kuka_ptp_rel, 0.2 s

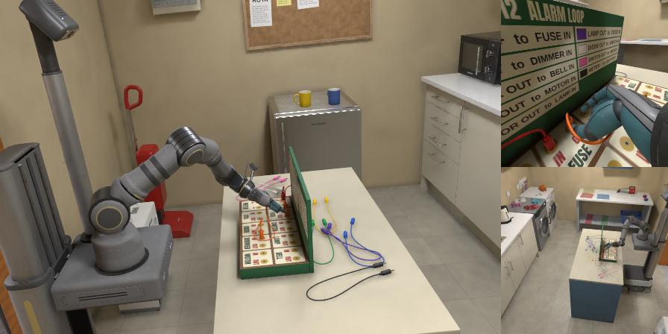R joints -12 55 41 96 76 -75 12, 539 253 80, 68 25 -69, 33 -94 -3, 17, tips 13 19 104, 13 60 105, 5 36 62. Torso joints 543. Base. Camera 420 -1040 756, 2 93 -37, 99 -6 -9

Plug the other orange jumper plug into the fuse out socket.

PTP_REL {A1 3.31, A2 -8.26, A3 0.02, A4 8.26, A5 -0.50, A6 0.05, A7 -8.89}
GRIP(17.5)
